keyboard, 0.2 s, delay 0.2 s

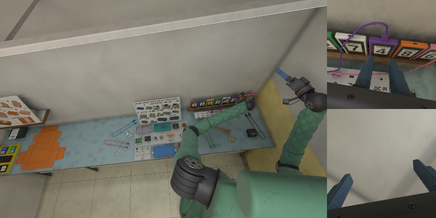R 563 685 577, -27 13 95, -74 -66 -12, 110. L 533 1229 775, -1 73 69, 100 4 -2, 27. Base. Camera 1422, -10 85 51, 99 11 0

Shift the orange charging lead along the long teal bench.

R> a2 w1 L> a35 f8 s19 k4 e15 j6 x7
